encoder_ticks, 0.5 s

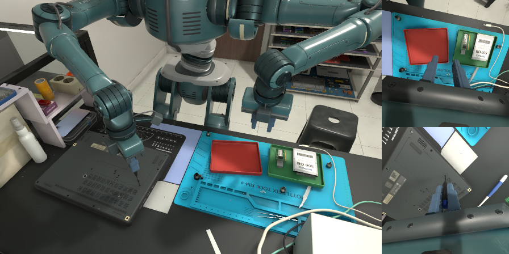R joints 94 2 -110 69 -78 73 -82, 501 27 128, -1 0 -100, 56 83 -1, 10. L joints 115 76 -123 125 -79 90 -135, 298 325 178, -26 1 -96, 2 100 0, 31. Torso joints 410. Base. Camera 824 327 625, -69 -28 -67, -35 94 -3
3117,2076,795,2831,1161,2882,1112,10,3354,2912,651,3465,1147,3078,512,31,410,0,0,2048

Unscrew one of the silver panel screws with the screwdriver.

3084,2083,829,2827,1118,2899,349,0,3347,2908,646,3463,1141,3068,511,31,414,0,0,2048
